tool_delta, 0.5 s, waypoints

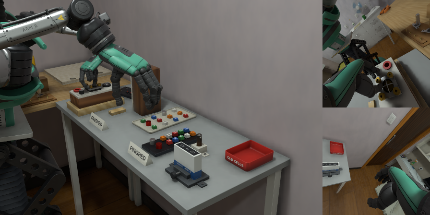R -67 302 766, 1 100 -1, 98 -1 -19, 60, tips 15 9 124, 21 84 125, 4 84 125, -12 85 122, -27 87 109. L -335 527 1553, 0 100 -1, 75 1 67, 22, tips 15 -28 124, 24 -65 125, 5 -65 125, -10 -42 58, -22 -41 52. Base. Camera 645, -1 39 92, 100 3 0

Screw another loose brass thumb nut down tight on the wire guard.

R499500499500500500501t500499500i500500500m500500500r500500500l500500500 L500500486499500455501t500501500i500499500m501499500r500501506l501503506 B500500500
